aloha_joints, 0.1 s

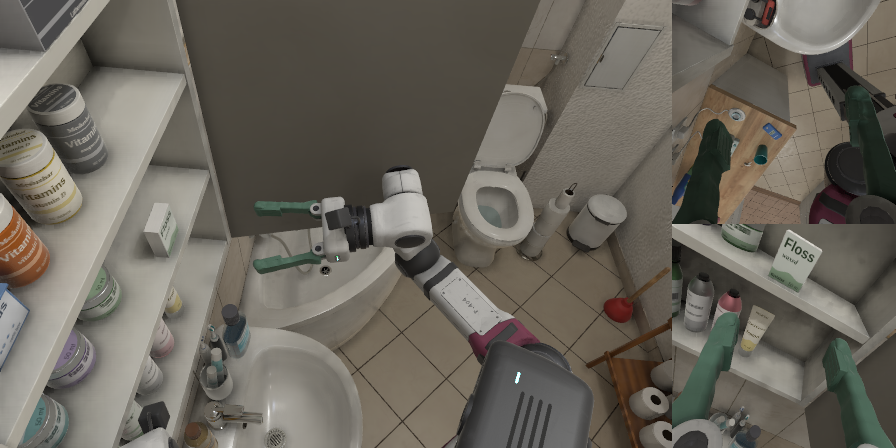R joints 80 22 101 -122 84 0, 482 29 1532, 60 78 -14, 79 -57 20, 76. L joints 16 147 100 -32 97 -170, 271 287 1433, 0 0 -100, 0 -100 0, 100. Torso joints 912. Camera 141 218 2070, 43 -42 -80, -65 -76 5
[0.281, 2.561, 1.743, -0.553, 1.692, -2.964, 1.00, 1.391, 0.389, 1.759, -2.137, 1.464, -0.006, 0.76, 0.912]

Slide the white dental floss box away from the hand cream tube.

[0.281, 2.559, 1.742, -0.553, 1.693, -2.964, 1.00, 1.472, 0.296, 1.684, -2.317, 1.451, 0.132, 0.76, 0.912]
